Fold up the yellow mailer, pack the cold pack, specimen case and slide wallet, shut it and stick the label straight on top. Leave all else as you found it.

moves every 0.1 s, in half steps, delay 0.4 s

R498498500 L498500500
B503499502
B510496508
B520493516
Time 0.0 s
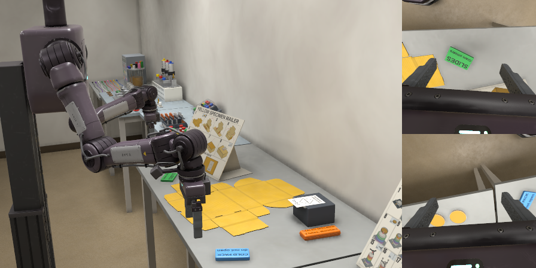C516 R490642539500600500480500598110e421609594 L436658796500600500480500598110e376617730

L504500501 B529490523
B537488528
R504502501 B544486533
B547485536
B548484537
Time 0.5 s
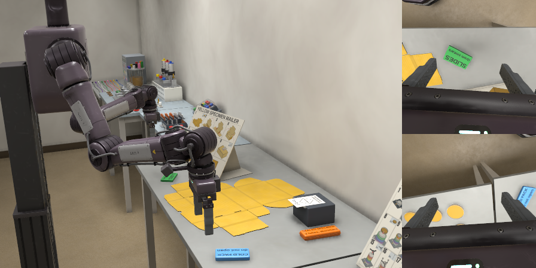C516 R502642543500600500476500597110e433609596 L438657798500600500476500597110e381617730

B547484536
B544486534
B539488530
B532490525
B524492519
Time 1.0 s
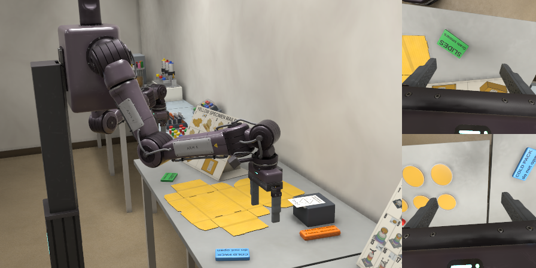C516 R550643562500600500462500592110e468609603 L448657805500600500462500592110e400617729

B514495511
hold
hold
hold
hold
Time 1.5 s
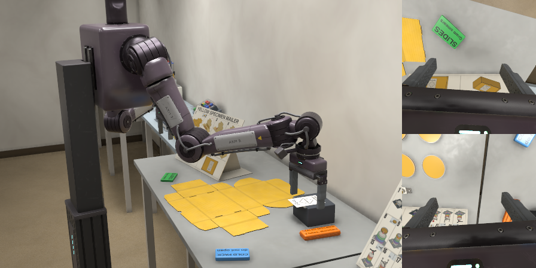C516 R571643575499600500455500589110e490609611 L452658810499600500455500589110e411617730

hold
hold
hold
hold
hold
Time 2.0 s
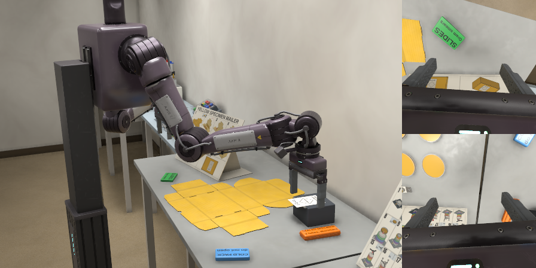C516 R570642575500600500455500590110e490609611 L451657809500600500456500590110e410617730

hold
R498500500 L498502500
R498512502e502512500 L500514502e501512504
R498528502e502530500 L498528502e501530504
R498542500e502540500 L498542500e500542502
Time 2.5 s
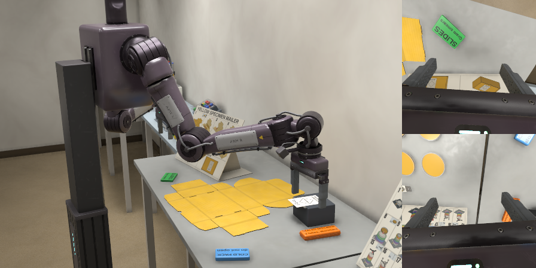C516 R570642575500600500455500590110e490609611 L451657809500600500455500590110e411617730

R498546498e502542500 L498548500e500542502
R498546498e500542500 L498550498e500542500
R496540501e502540500 L496540499e500542502
R496526501e504538499 L496526501e501540504
R498508500
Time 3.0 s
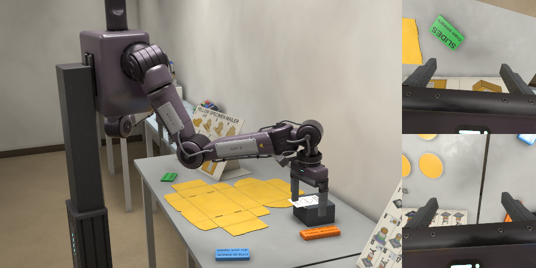C516 R570651575500600500455500590110e490617611 L452666810500600500455500590110e411625730

hold
hold
L498502498
hold
R490504510 L499504488
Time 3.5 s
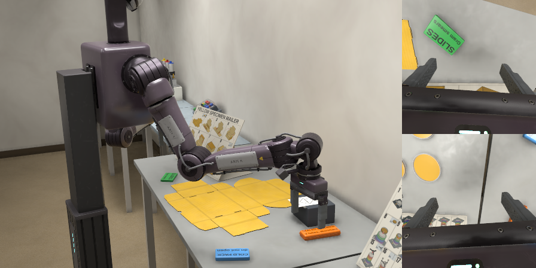C516 R570657575500600500455500590110e490624611 L452672810500600500456500590110e411633731

R464516542 L506516450
R441528570 L512528414498500498495
R431532580502500502500 L512532399
R431534582502500502496 L514532399498500498485
R433534581 L516532401498500498500
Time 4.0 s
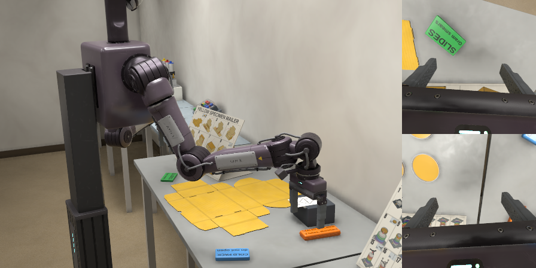C516 R567659579500600500455500589110e486626613 L453674805500600500456500590110e409633727

R435534581502500502489 L516532401498500498490
R435534581 L514532401496500499500
R435534579502500502493 L516532401495500497490
R435534579 L516530401
R433534580502498500493 L514530401498500498495
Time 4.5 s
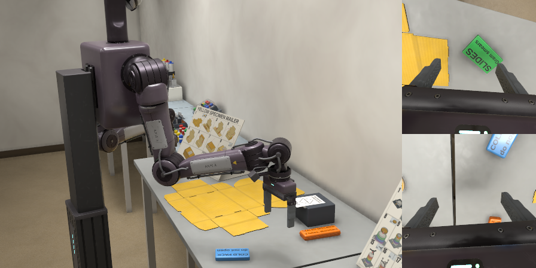C516 R550669601499600501456498590099e465632624 L457683777501600498455502589085e396631711

R433534580 L514532401498498498500
R435534581502500502492 L515530405
R435534581 L511526418498500498500
R435534579502500502494 L509520437
R435534579 L505510466498500498500
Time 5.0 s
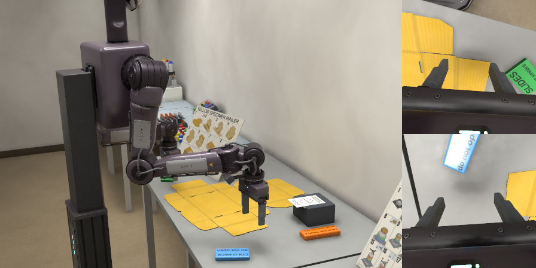C516 R530679625499600502455497589078e442631628 L461693747502600496455505589070e382626707

R435534579504500499500
R435534579
R435532581502500502500
R435534581
R443530569502500502500
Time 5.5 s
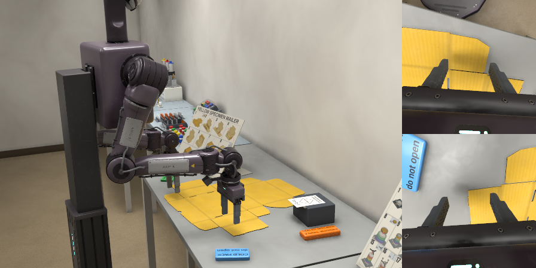C516 R513689648498600504455495589071e428627620 L463696736503600495455506589070e377625710

R467516536
R490504510
L498498498
R500498498
hold
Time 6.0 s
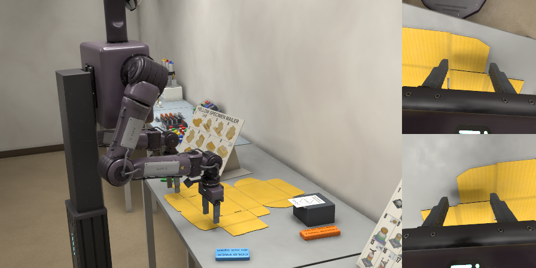C516 R500696664497600505455494589071e429626610 L463696736503600494455506589070e378625710

hold
R498498498
R497498496
hold
L498498498
hold
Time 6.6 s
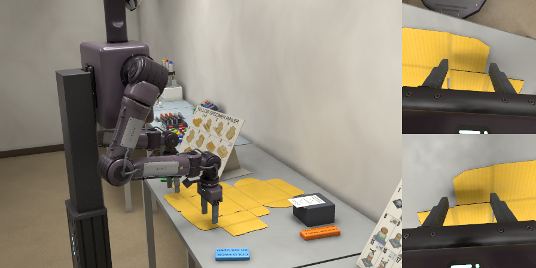C516 R500696664497600505455494589071e428626610 L463696736503600494455506589070e378625710

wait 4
Le500502510
hold
R498498500 Le505506513
Le509508514
Le511506514
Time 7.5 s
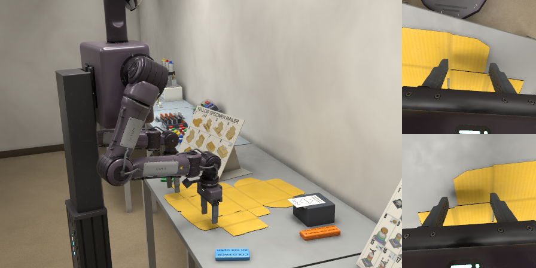C516 R500696663497600505455494589071e428626610 L463696736503600495455506589070e377625710

Le513506516
Le516508519
Le517510521
Le518510525
Le517508531
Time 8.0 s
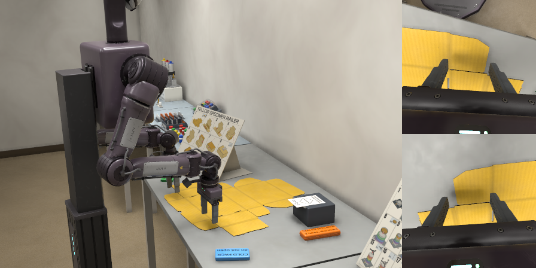C516 R500696664497600505455494589071e428626610 L463696736503600495455506589070e379627715

Le516506539
Le514504548
L500500498e512502559
Le511498571
Le509490584
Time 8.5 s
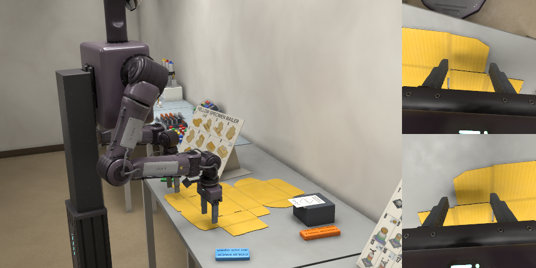C516 R500696664497600505455494589071e428626610 L463696736503600495455506589070e383629724

Le509482592
Le512476594
Le517470592
Le520466586
L498498498e515476554
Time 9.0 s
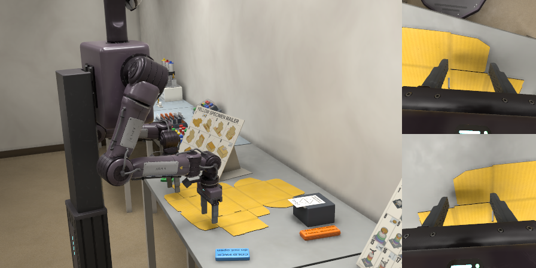C516 R500696664497600505455494589071e428626610 L463696736503600495455506589070e385627745

hold
hold
hold
Le508490519
Le520476545
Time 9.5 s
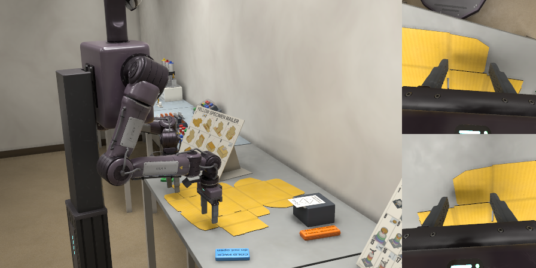C516 R500696664497600505455494589071e428626610 L463696736503600495455506589070e389621762

Le526468556
Le530468553
Le531466549
Le532466544
Le533466538
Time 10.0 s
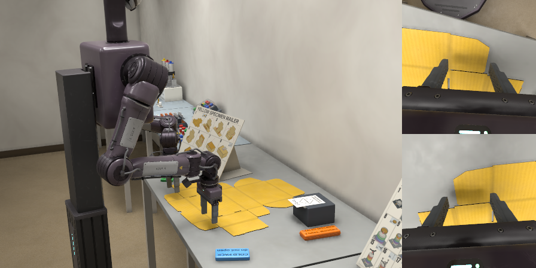C516 R500696664497600505455494589071e428626610 L463696736503600495455506589070e392616770

Le532466536
Le533466532
Le535466529
Le536466527
Le536468523
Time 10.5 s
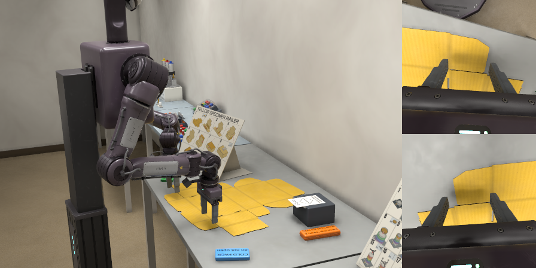C516 R500695664497600505455494589071e428626610 L463696736503600495455506589070e401607781

Le537468521
Le539466518
Le540466516
Le540466514
Le541466512
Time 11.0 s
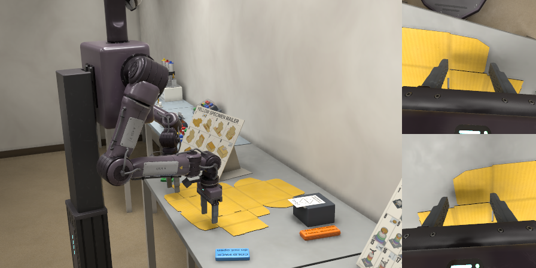C516 R500696664497600505455494589071e428626610 L463696736503600495455506589070e411598788

Le540468508
Le528478504
hold
hold
hold
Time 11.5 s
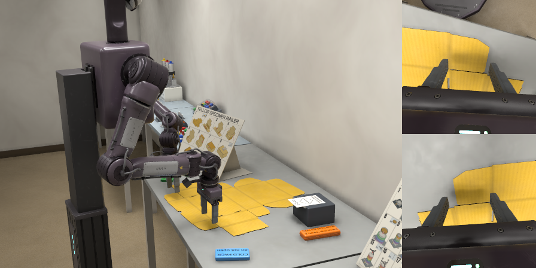C516 R500696664497600505455494589071e428626610 L463696736503600495455506589070e421588792

hold
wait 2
Re509504496
hold
Re515506501
Re517508505
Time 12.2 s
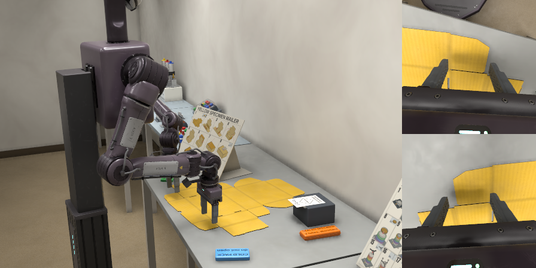C516 R500696664497600505455494589071e428626610 L463696736503600494455506589070e423587792

Re519508504
Re522508506
Re526508505
Re527510502
Re531510502
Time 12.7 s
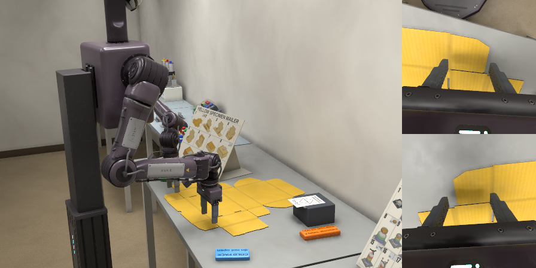C516 R500695664497600505455494589071e432627609 L463696736503600495455506589070e423587792

Re536510498
Re542508493
Re547506488
Re557504478
R500500500e567498468
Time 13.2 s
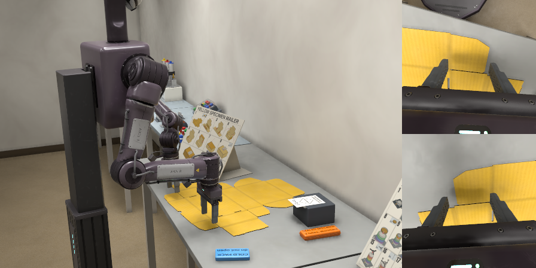C516 R500695664497600505455494589071e440629607 L463696736503600494455506589070e423587792

Re573492460
Re578484455
Re582476454
Re585470460
Re607460453
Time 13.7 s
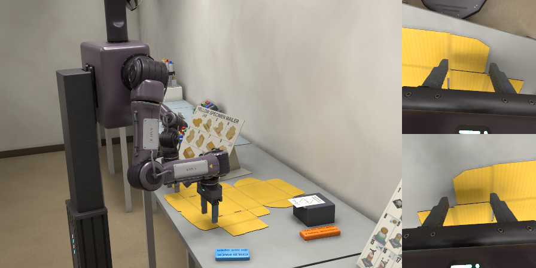C516 R500695664497600505455494589071e457628599 L463696736503600495455506589070e422587792

R501500494500500500500e570470471
Re525490493
hold
hold
hold
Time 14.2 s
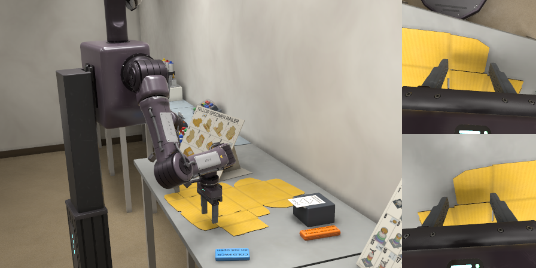C516 R500696664497600505455494589071e477621589 L463696736503600495455506589070e422587792

Re529486494
Re555472490
Re561466491
Re558466494
Re557466498
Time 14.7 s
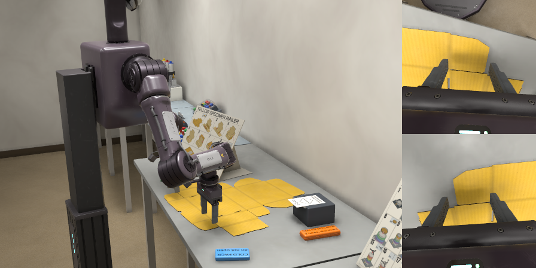C516 R499696664497600505455494589071e480620588 L463696736503600495455506589070e422587792

Re554466503
Re550466506
Re549466508
Re545466511
Re544466513
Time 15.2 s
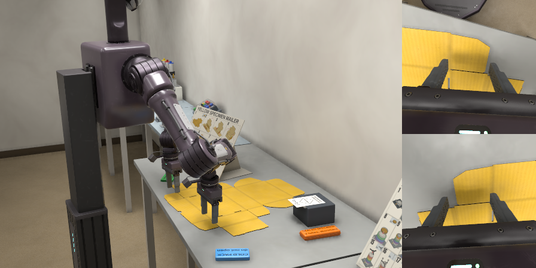C516 R500696664497600505455494589071e495610586 L463696736503600495455506589070e422587792

Re542466516
Re540466516
Re537468519
Re537466523
Re536466525
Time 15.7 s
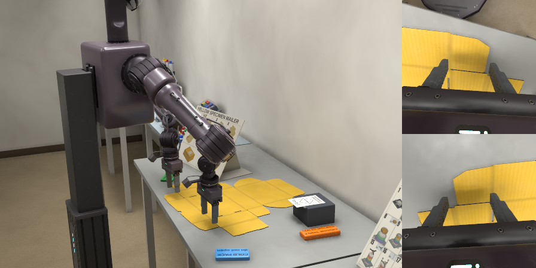C516 R500696664497600505455494589071e507601589 L463696736503600495455506589070e422587792

Re534464528
Re530468526
hold
hold
hold
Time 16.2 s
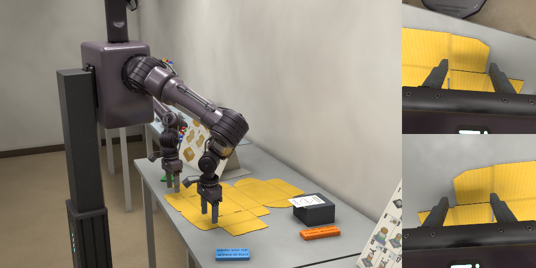C516 R500696664497600505455494589071e517591595 L463696736503600495455506589070e422587792

R492518500e502506512 L495516503500502500500
R488534502 L493534508
R492536502 L495536505500502500500
R496528501 L496528501
R496516501 L497516496
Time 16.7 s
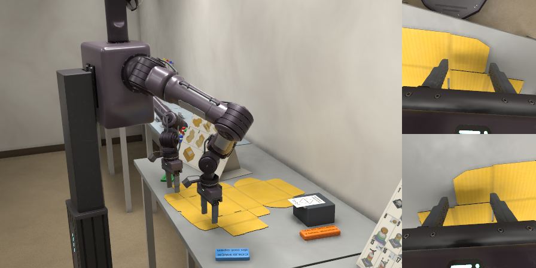C516 R499697664497600506455494589071e519589597 L463697736503600495455506589070e422588792

R495506503 L501506494
R493502508 L504504491
R492502510 L505502487
R492496510 L505496487
R493490508504502501497 L502490491
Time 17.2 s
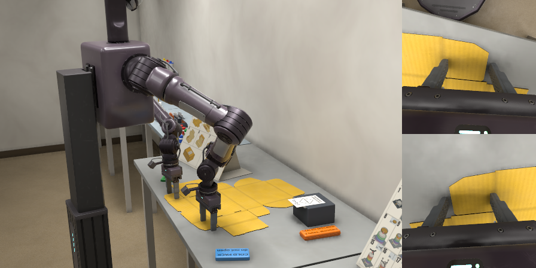C516 R498703664498600505455495589072e519593600 L462703737502600496456505590071e423591790

R497484505 L501484496
R497478505 L501480494
R497476505 L500476492
R495476507 L502474491e507488503
R494474511 L506472489
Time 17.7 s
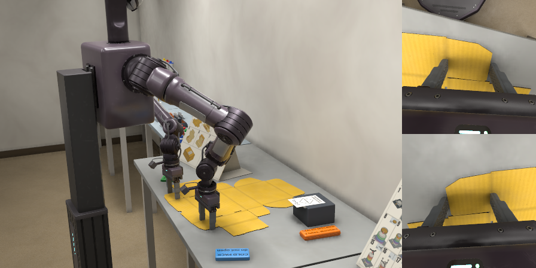C516 R498701666498600505456494589072e519593600 L463701736502600495456505590070e424591790

R493472514 L507472484
R491470516 L508470482
R488468521 L510470478
R485470526 L513470473
R484474530e511498530 L516472468
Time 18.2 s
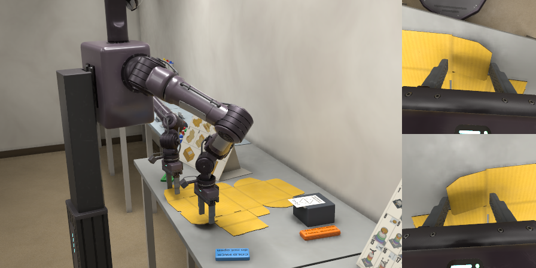C516 R497695667498600505456495590070e520591600 L464695734502600495456505590071e424588791

R481480537 L518480461
R478486541505500503491 L520486459495500497490
R478492541514500507500 L520494459486500493500
R481500537523500512480 L516502462477500488479
R482510532528500515500 L516510462470500486500e460498515
